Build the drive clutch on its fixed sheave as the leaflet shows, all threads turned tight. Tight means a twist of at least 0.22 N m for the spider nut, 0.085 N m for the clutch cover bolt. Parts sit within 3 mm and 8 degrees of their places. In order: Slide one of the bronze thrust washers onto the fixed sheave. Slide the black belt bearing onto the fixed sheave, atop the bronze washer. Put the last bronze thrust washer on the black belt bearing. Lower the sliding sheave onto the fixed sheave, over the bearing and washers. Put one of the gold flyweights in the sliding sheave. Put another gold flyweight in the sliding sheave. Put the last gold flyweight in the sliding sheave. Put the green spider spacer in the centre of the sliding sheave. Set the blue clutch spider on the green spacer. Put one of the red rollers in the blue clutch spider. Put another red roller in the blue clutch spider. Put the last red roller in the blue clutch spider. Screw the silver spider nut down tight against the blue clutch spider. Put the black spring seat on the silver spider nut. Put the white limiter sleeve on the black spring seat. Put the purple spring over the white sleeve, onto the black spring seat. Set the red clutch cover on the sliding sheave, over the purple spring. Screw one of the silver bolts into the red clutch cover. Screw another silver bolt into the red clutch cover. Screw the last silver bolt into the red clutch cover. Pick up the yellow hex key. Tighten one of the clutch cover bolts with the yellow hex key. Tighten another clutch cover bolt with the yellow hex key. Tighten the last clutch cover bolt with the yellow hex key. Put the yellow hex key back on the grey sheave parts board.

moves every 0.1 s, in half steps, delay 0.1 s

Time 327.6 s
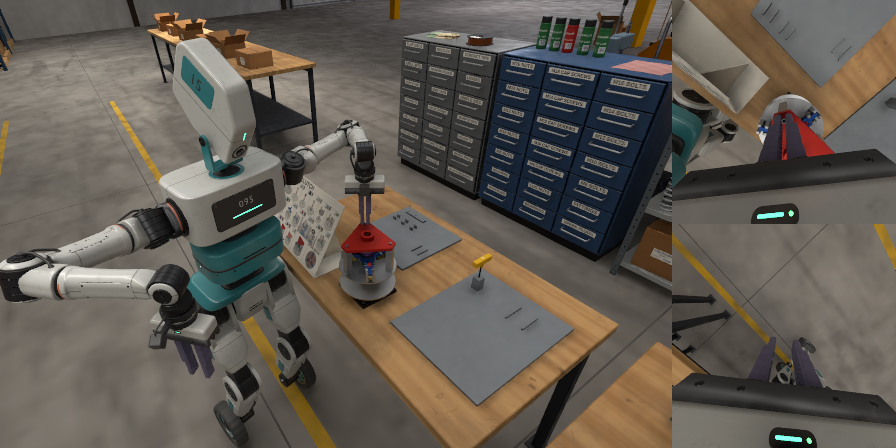C534 R415693392500600500404500526030e340625400 L516693539500600501600500492008e506639612

hold
L498504500
hold
L500504498
hold
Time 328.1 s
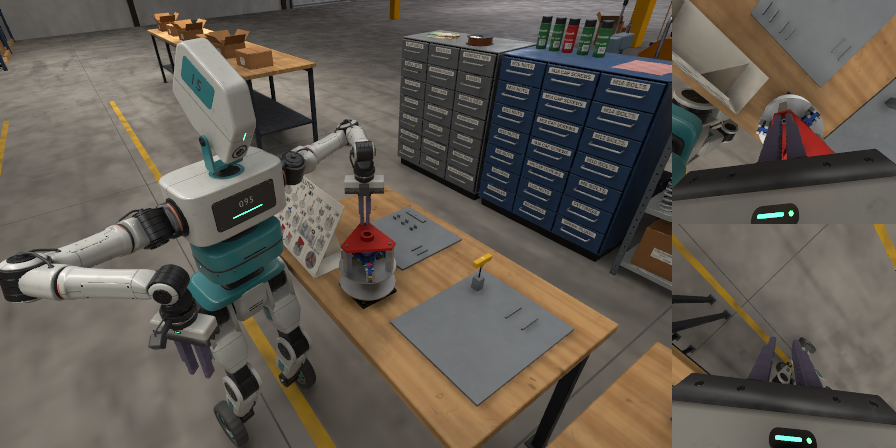C534 R415693392500600500404500526030e340625400 L516693540501600501600499492008e505638612

hold
hold
L500504498498550500500
L500504498500600500500
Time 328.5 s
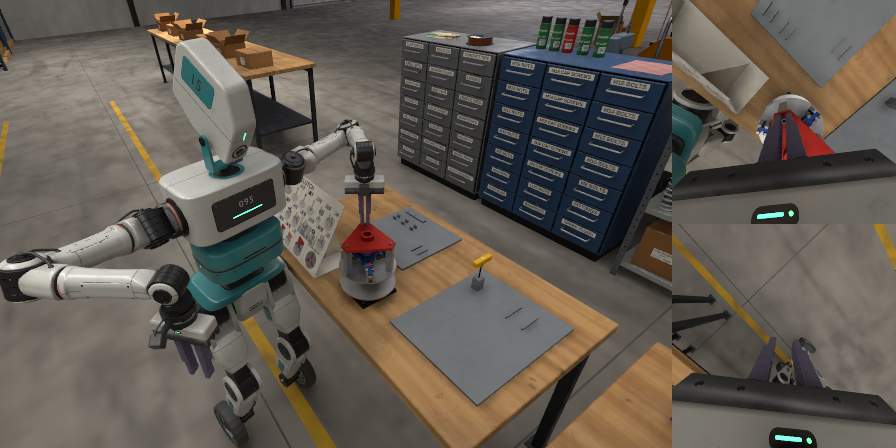C534 R415693392500600500404500526030e340625400 L516693540501600501599500487008e505638612

L500504498500616500500
L500504498500618500500
L500504498500620500500
L500504500500620500500
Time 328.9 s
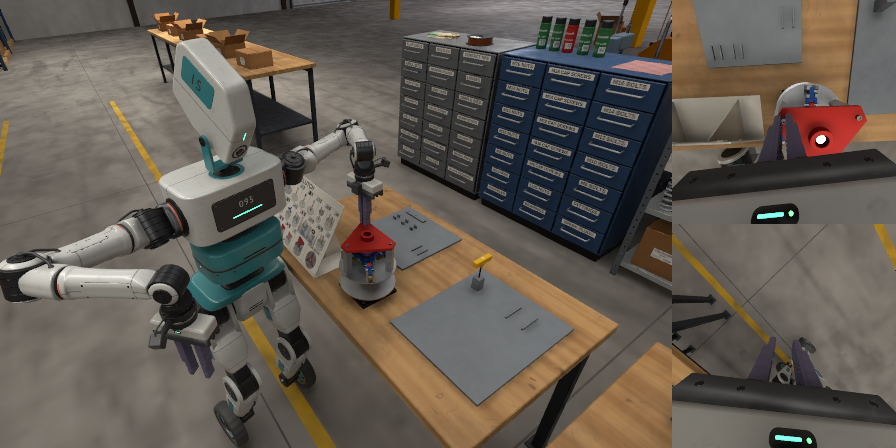C534 R415693392500600500404500526030e340625400 L516693539501600500554500416008e505638613

L500504500502618502500
L500504498502618500500e506508497
L500502498500620500500
L500504500500620500500
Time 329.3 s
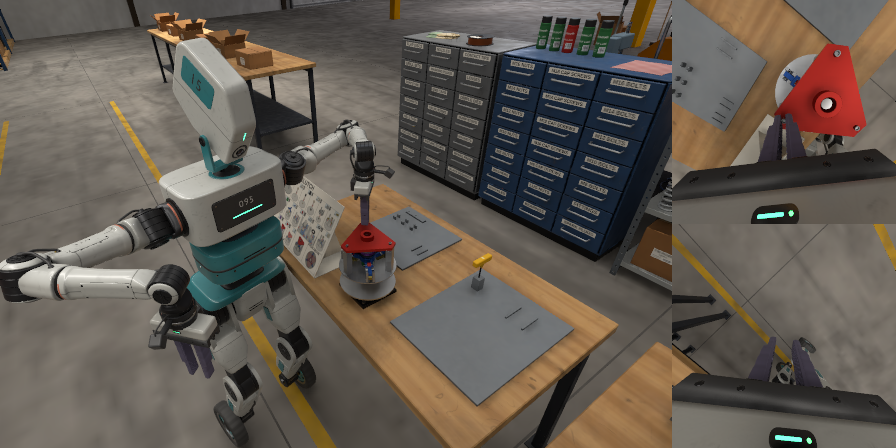C534 R415693392500600500404500526030e340625400 L516693539501600500467500405008e505639613

L500504500500618500500
L498502500502618500500
L500502500502618500500
L500502500502618502500
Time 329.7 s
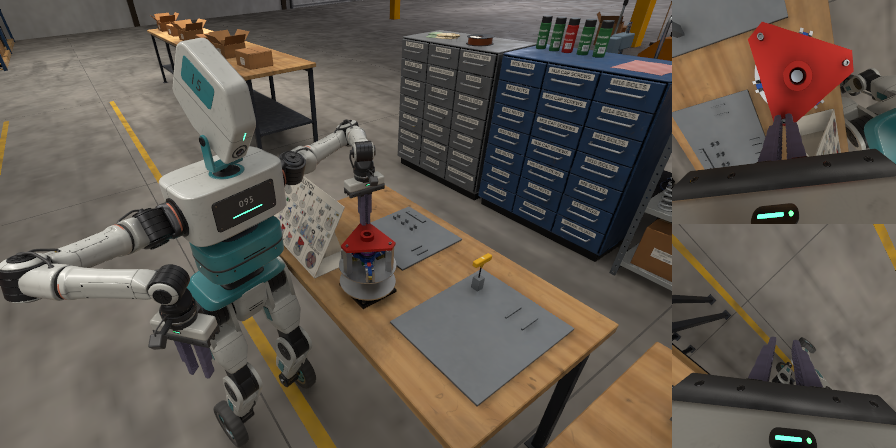C534 R415693392500600500404500526030e340625400 L516693539501600500406501467008e505639613

L500502500502618502500
L498502500502618500500e504506498
L500502500500618500500
L500502500500618502500
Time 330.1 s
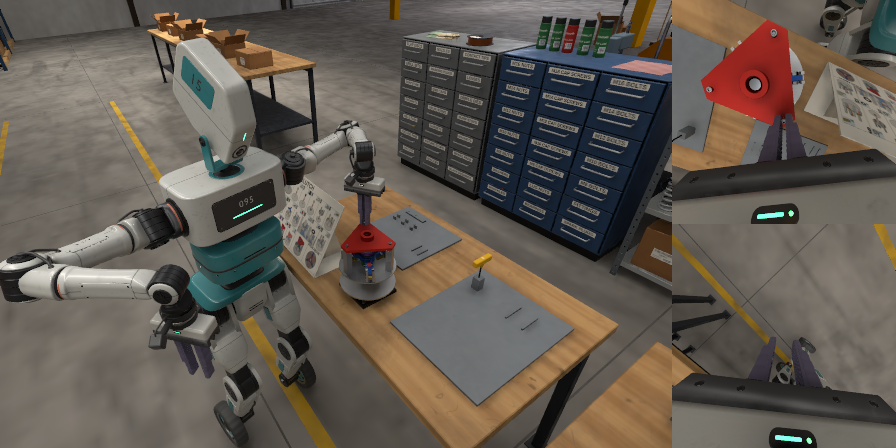C534 R415693392500600500404500526030e340625400 L516693539501600500415501553008e505639612

L500502500502618502500
L500502500502618500500
L500502500500618500500
L500502500500616500500
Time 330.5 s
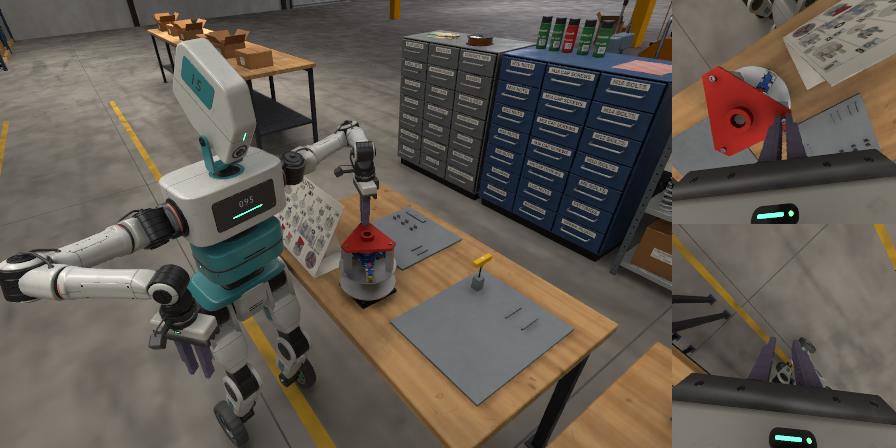C534 R415693392500600500404500526030e340625400 L516693539500600500489500599008e506639612

L500502500500616500500e504508498
L500502500502618500500
L500502500502618500500
L500502500500610500500
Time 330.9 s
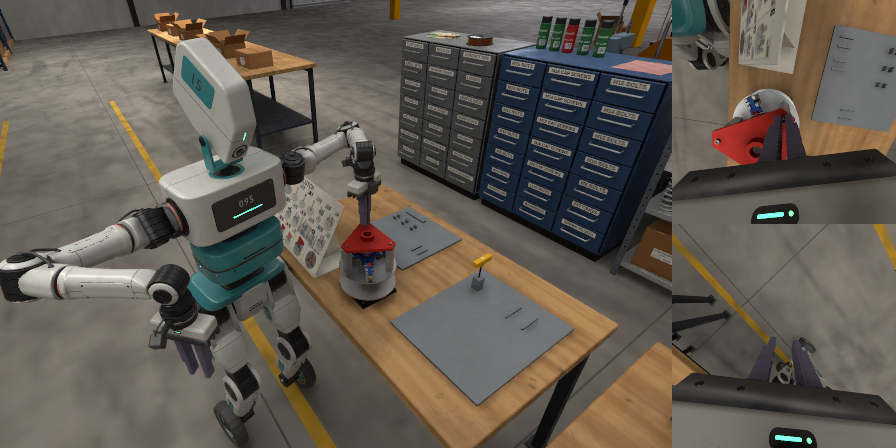C534 R415693392500600500404500526030e340625400 L516693539501600500571499571008e506640612

L500502500500568500500
hold
hold
L500502500500500500500
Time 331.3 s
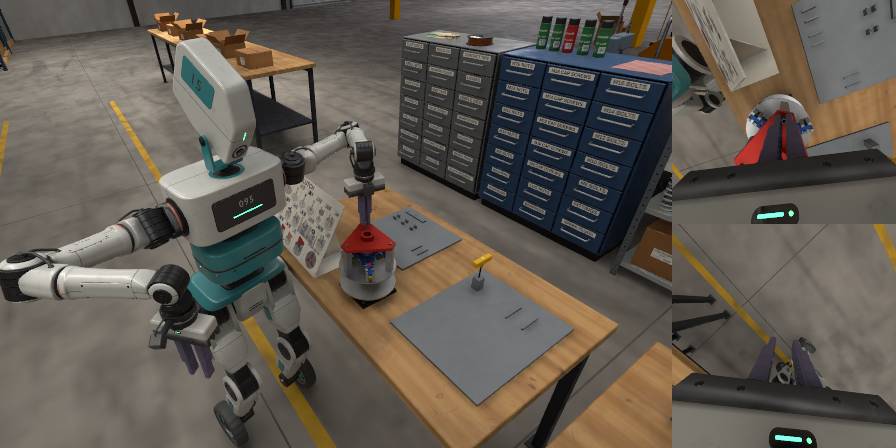C534 R415693392500600500404500526030e340625400 L516693539501600500593499536008e505640613

hold
hold
L500502498500498500510
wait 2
L500502500500500500500
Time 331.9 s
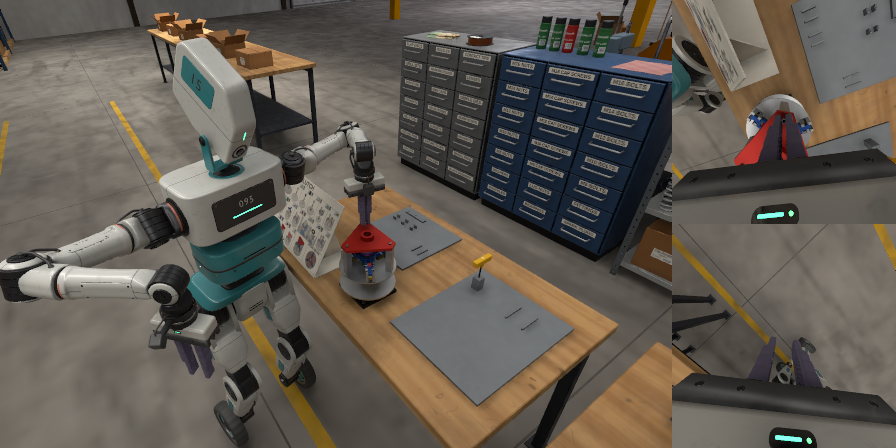C534 R415693392500600500404500526030e340625400 L516693539501600500593499536008e506640612

hold
hold
L500500500500490500500
L500500500500450500500
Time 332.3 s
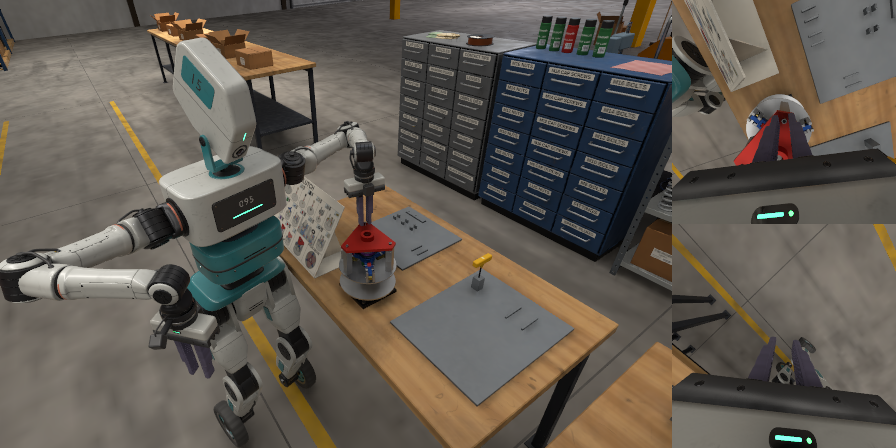C534 R415693392500600500404500526030e340625400 L516693539501600500593499536018e505640613

L500500500500406500500
L500500500500386500500
L500500500498384500500
L502500498498382500500
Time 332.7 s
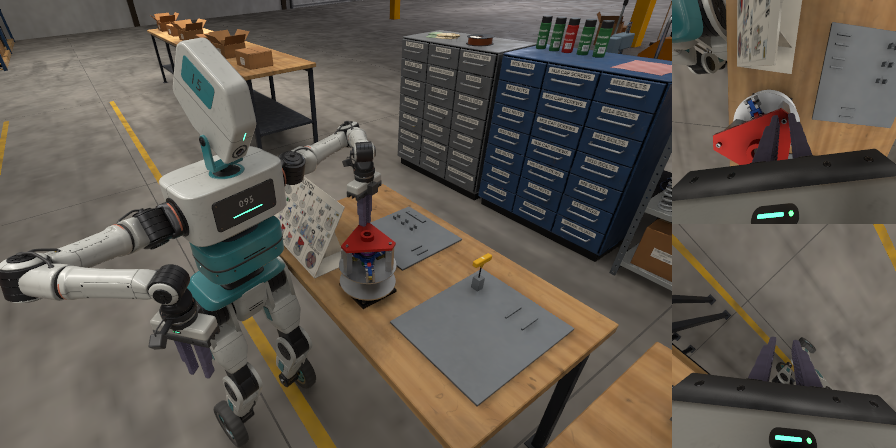C534 R415693392500600500404500526030e340625400 L516694540500600501557499582018e506640612

L500500500500382500500
L500500500500384500500
L500500500500384500500e502504500
L500500500500382500500
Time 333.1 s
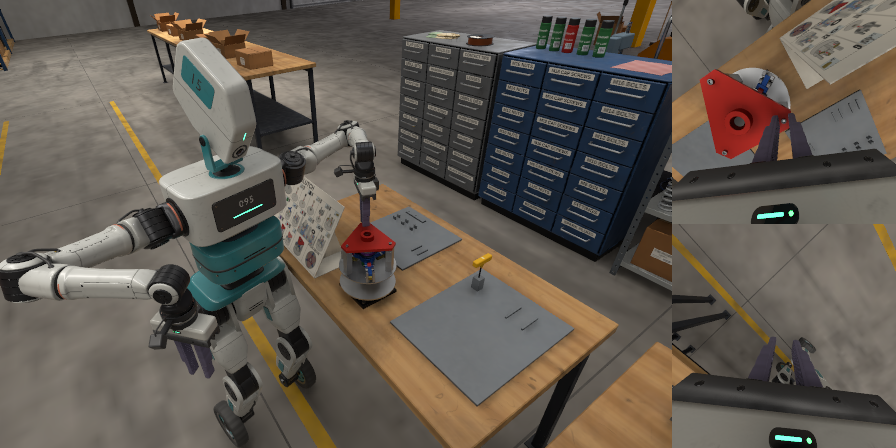C534 R415693392500600500404500526030e340625400 L516693539500600500471500596018e505639612

L500500500498382498500
L500500500498382500500
L500498500500382500500
L500500500500384500500
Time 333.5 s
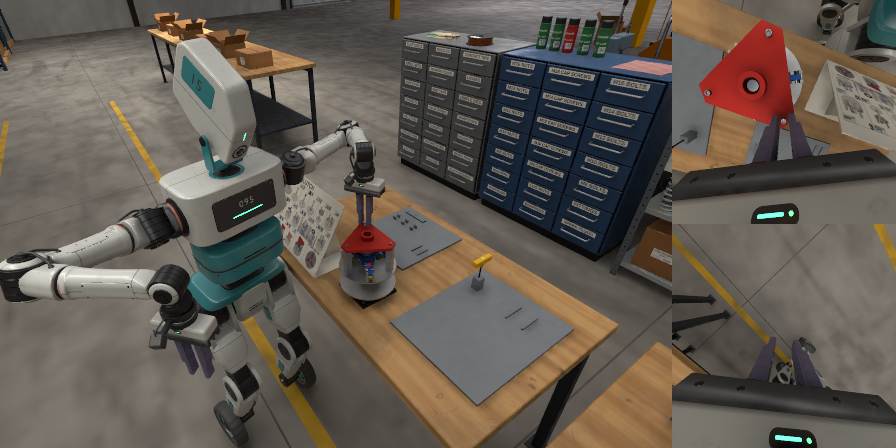C534 R415693392500600500404500526030e340625400 L516693539500600500407500537018e505639613

L500500500500384500500
L500500500500382500500e502504500
L500500500500382500500
L500500500500384498500
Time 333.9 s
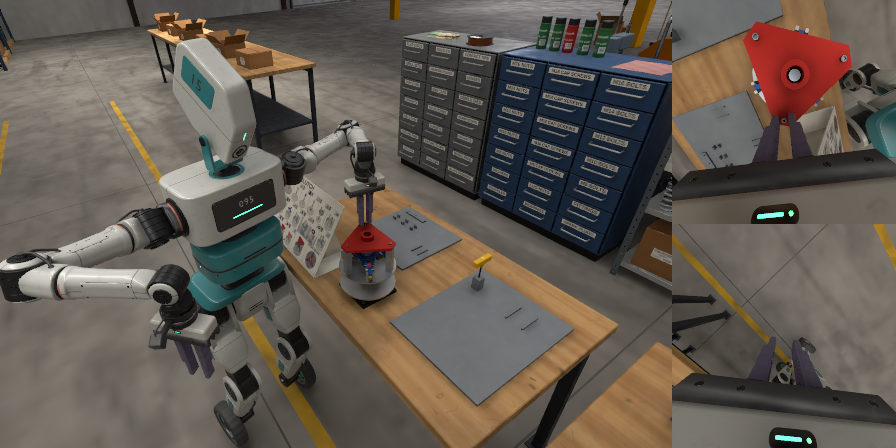C534 R415693392500600500404500526030e340625400 L516693539500600501413500451018e506639612

L500500500500384498500
L500500500498382500500
L500500500498382500500
L500500500500382500500
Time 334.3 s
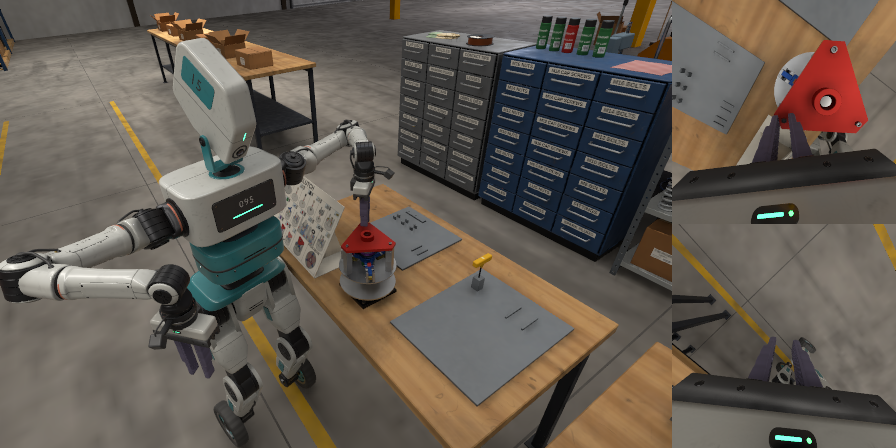C534 R415693392500600500404500526030e340625400 L516693539500600500496500400018e505638613

L500500500500384500500e504506498
L500500498500384500500
L500500500500382500500
L500500500500382500500
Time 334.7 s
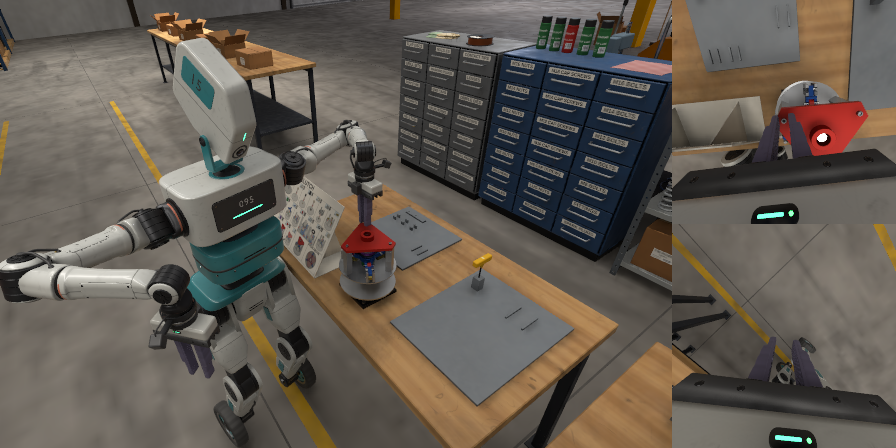C534 R415693392500600500404500526030e340625400 L516693539500600500567500426018e505639613

L500500500500392500482
L500500500500434500500
L500500500500476500500
L500500500
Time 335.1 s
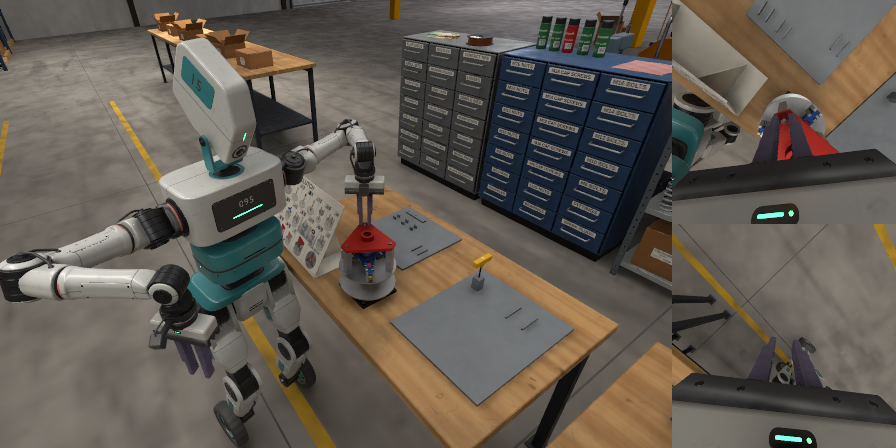C534 R415693392500600500404500526030e340625400 L516693539500600500599500490011e505638613

L500500500500508500500
L500500500500550500500
L500500500500596500500
L500500500500614500500
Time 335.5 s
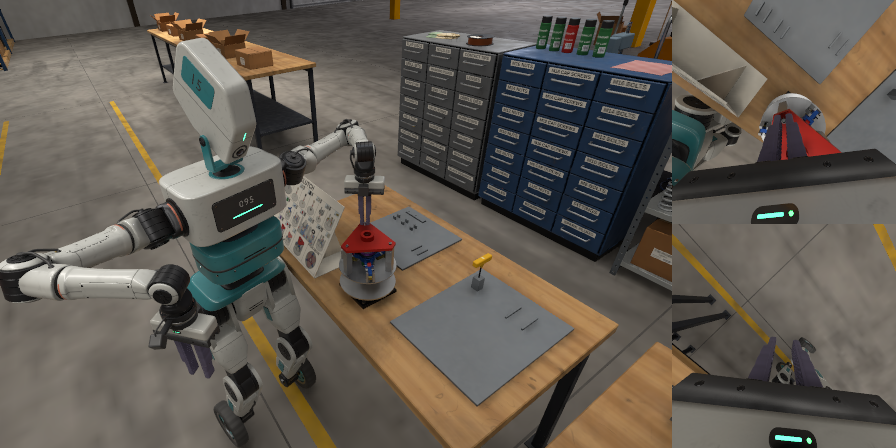C534 R415693392500600500404500526030e340625400 L516693539500600500597500476009e505638613

L500500500500616500500
L500500500502618500500
L500500500502618500500
L500500500500616500500e502506498
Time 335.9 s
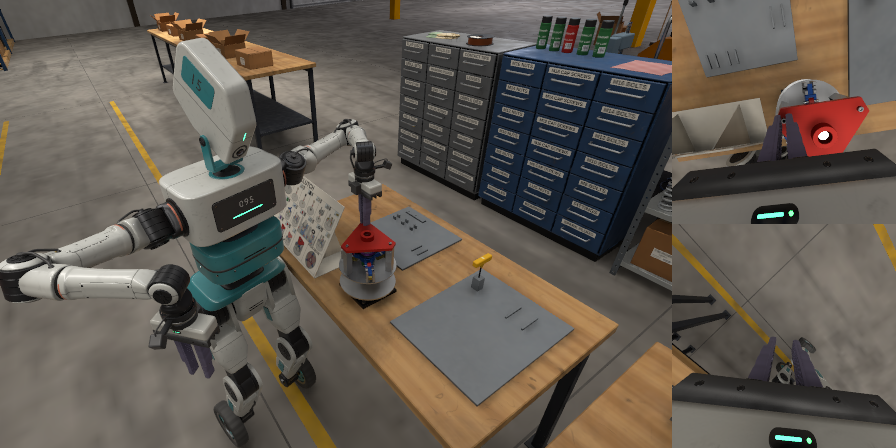C534 R415693392500600500404500526030e340625400 L516693539501600500543500410009e505638613

L500500500500616500500
L500500500502618500500
L500500500502618500500
L500500500500618500500
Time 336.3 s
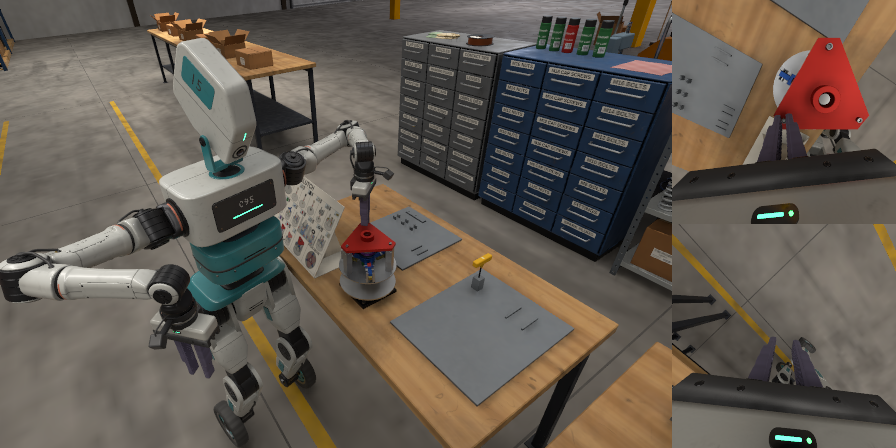C534 R415693392500600500404500526030e340625400 L516693539501600500447501416009e506639612

L500500500500618500500
L500500500500616500500
L500500500502616500500
L500500500502618500500e506508497
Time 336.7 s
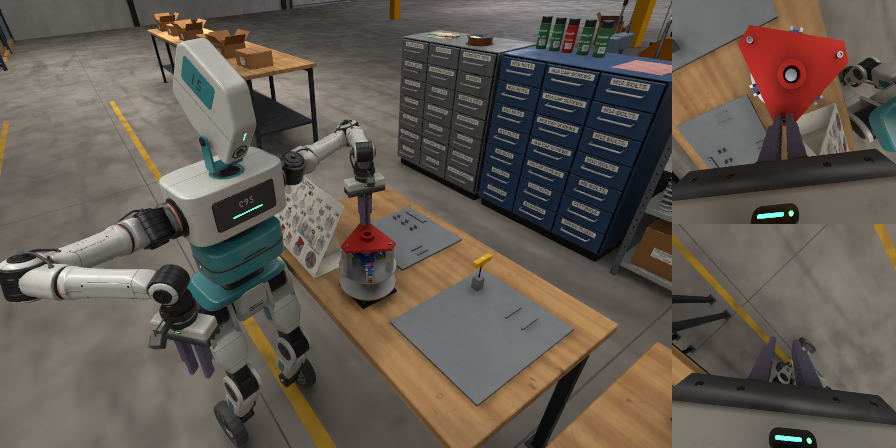C534 R415693392500600500404500526030e340625400 L516693539501600500402501478009e505639613

L500500500502618500500
L500500500500616500500
L500500502500616502500
L500500500502618500500
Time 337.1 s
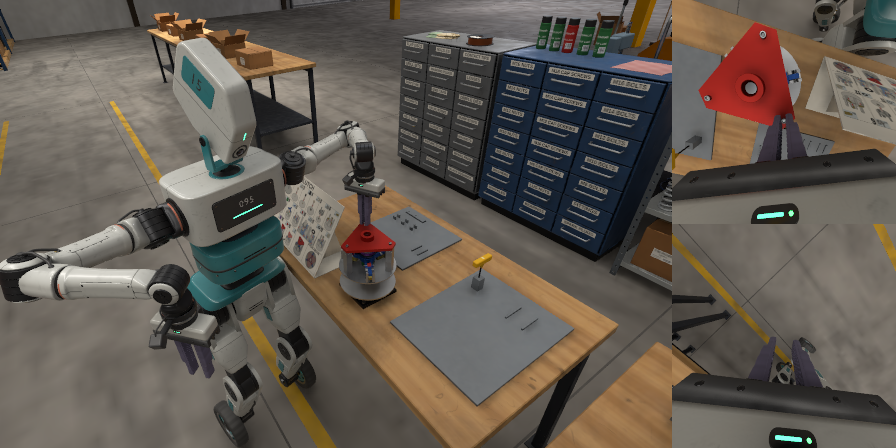C534 R415693392500600500404500526030e340625400 L516694539501600500422501562009e505639613

L500500500502618500500
L500500500502618500500
L500500500500618500500
L500500500502616500500
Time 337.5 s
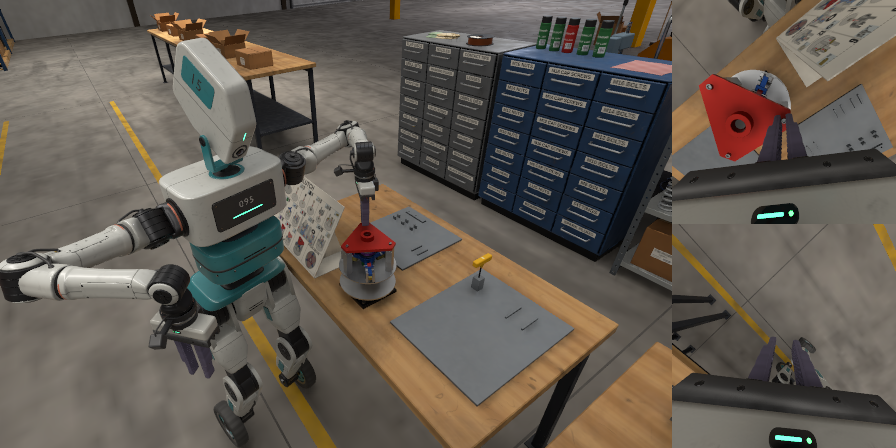C534 R415693392500600500404500526030e340625400 L516694539501600500500500600009e505639613

L500500500502616500500e506508497
L500500500502618500500
L500500500500610500500
L500500500500568500500
